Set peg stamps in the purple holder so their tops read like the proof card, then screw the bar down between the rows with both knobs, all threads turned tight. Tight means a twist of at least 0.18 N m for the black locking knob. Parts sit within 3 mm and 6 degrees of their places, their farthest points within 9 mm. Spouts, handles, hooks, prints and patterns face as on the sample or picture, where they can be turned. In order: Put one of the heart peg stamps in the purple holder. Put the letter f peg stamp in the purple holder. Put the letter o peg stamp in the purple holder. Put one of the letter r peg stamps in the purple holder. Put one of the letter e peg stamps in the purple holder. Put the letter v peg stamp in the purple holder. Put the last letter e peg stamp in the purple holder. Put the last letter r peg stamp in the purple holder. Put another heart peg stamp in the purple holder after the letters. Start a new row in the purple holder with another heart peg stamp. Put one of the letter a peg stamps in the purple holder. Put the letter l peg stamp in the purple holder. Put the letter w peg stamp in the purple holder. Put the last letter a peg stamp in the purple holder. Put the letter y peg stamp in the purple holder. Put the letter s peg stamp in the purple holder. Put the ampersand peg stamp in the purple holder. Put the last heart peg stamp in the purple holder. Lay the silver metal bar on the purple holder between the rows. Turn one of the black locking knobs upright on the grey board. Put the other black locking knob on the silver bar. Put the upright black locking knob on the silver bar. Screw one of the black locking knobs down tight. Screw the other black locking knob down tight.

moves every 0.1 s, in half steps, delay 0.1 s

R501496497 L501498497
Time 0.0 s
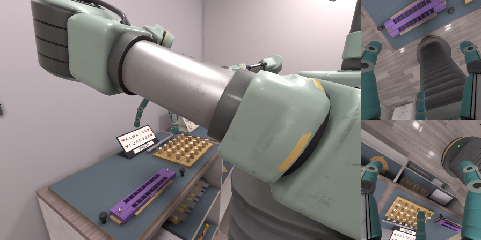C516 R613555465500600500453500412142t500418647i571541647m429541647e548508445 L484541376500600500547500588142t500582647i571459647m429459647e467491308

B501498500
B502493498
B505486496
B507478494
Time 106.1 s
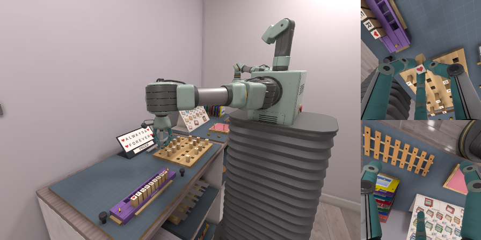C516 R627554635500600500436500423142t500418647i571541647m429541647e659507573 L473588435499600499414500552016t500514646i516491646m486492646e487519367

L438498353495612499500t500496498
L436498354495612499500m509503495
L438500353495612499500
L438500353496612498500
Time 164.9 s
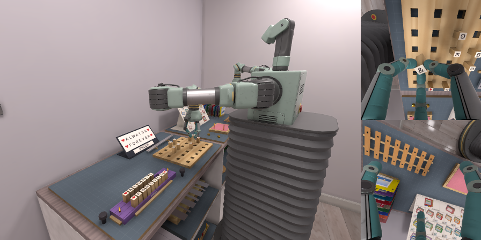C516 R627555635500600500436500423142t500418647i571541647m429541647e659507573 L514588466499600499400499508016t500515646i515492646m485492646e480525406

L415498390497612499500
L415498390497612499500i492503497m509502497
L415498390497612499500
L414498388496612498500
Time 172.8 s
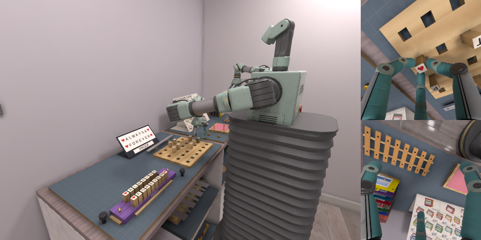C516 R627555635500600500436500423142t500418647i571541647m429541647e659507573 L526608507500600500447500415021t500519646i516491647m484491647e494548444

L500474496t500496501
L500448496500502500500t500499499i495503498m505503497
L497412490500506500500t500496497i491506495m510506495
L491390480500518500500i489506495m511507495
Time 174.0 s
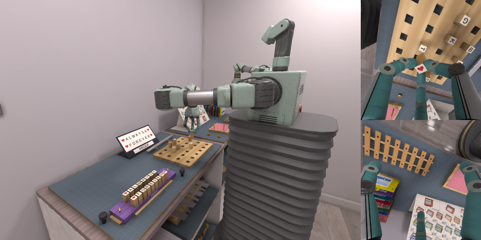C516 R627554635500600500436500423142t500418647i571541647m429541647e659507573 L514588485499600500405499470016t500516646i515492646m486493646e482528423

L434498383497610499500
L434498383497610499500
L434498383497610499500
L435498385496610500500
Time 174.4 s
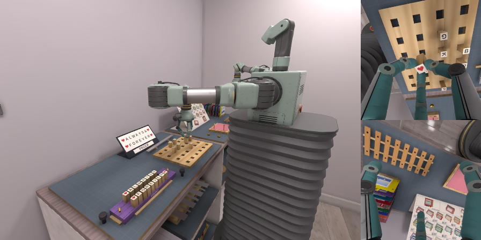C516 R627555635500600500436500423142t500418647i571541647m429541647e659507573 L504588469499600499403500526016t500516646i515492646m486493646e480522403

L435498385496610500500
L434498386497610499500
L434498386497610499500
L435498385496610498500
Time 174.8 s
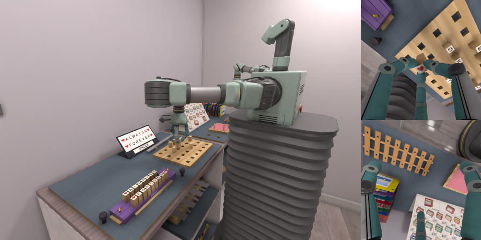C516 R627555635500600500436500423142t500418647i571541647m429541647e659507573 L494588452498600498432500574016t500516646i515492646m486493646e481518384

L435498385496610498500i490503496m510502496
L435498385496610498500e539488401
L433498384497610499500e543494403
L434502386497610499500e544498412
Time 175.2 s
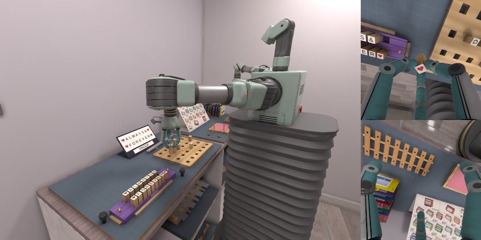C516 R627554635500600500436500423142t500418647i571541647m429541647e659507573 L484588435498600497482502598016t500516645i515492646m486492646e487516367

L438526390497604499500
L444552400496596498500
L460572428497570499500
L477576456497542499500
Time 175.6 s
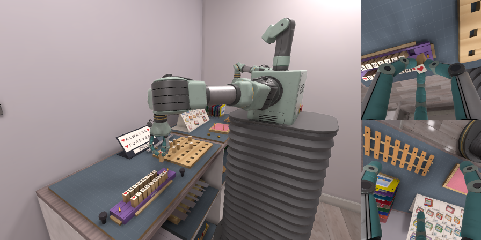C516 R627554635500600500436500424142t500418647i571541647m429541647e659507573 L474591419498600497536503593016t500516645i515492647m486492647e493517354

L491556480
L498532492
hold
hold
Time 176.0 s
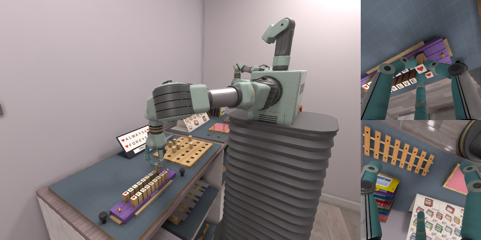C516 R626554635500600500436500423142t500418647i571541647m429541647e659507573 L471601414498600497552504585016t500516645i515492647m486492647e494520352

hold
hold
L501498497t500497499i489502496
L500500496
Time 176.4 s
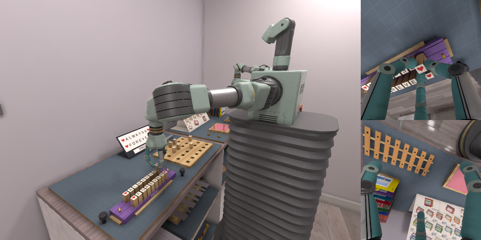C516 R627554635500600500436500423142t500418647i571541647m429541647e659507573 L471601413497600496552504585016t500516645i515492647m486492647e494520352

L500506496501498502500
L502512496
L502520496i489503495
L502526499
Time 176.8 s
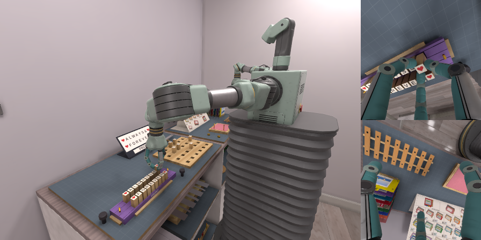C516 R627554635500600500436500423142t500418647i571541647m429541647e659507573 L471603413497600497551504586017t500516646i515491647m486492647e494520352

L501526497
L502524499
hold
hold
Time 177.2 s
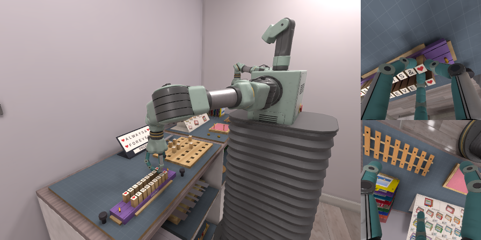C516 R627554635500600500436500423142t500418647i571541647m429541647e659507573 L471607413497600497551504586017t500516646i515491647m486492647e494522353

hold
hold
L501498497t500498499i495501498m505501498
Lt500499500i499500500m501500500
L501496497t500502500i501499500m499499500
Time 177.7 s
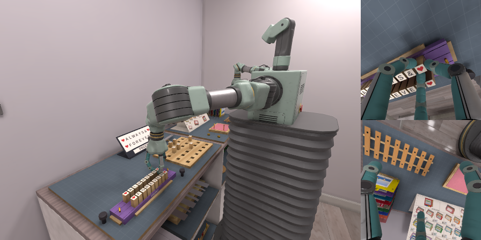C516 R627554635500600500436500423142t500418647i571541647m429541647e659507573 L471607413497600497551504586017t500516646i515491647m486492647e494522353

L501492497t500503500i502499500m498499500
L501480497t500505500i503498500m497498500
L502468499t500508500i507496499m492495499
L502458499t500507501i506496500m493496500
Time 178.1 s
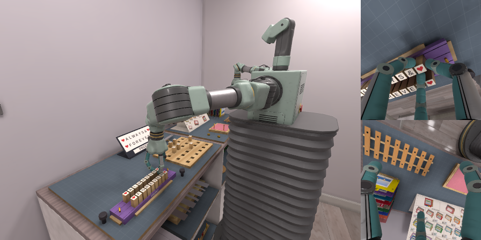C516 R627554635500600500436500423142t500418647i571541647m429541647e659507573 L471607413497600497551504586022t500519646i518490647m484491647e494522352

L502456499t500506501
L499464498i502499500
hold
hold
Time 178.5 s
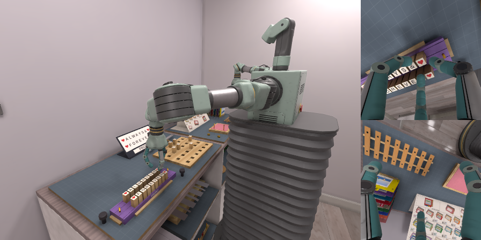C516 R627554635500600500436500423142t500418647i571541647m429541647e659507573 L471601413497600497551504586037t500526647i523487647m477487647e495520351

hold
L502498499
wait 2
Lt500508502i507496502m493496502
Lt500526505i522487505m478487505
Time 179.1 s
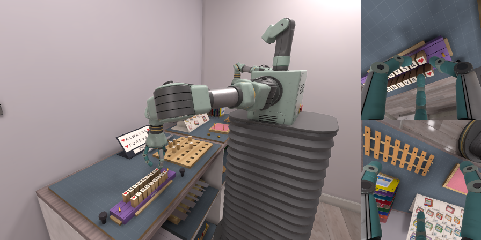C516 R627554635500600500436500423142t500418647i571541647m429541647e659507573 L471600413497600497551504586037t500527647i523487646m477487647e495520351

Lt500543503i538478503m462478503
Lt500543499i540477498m459477498
Lt500532495i529483495m471483495
hold
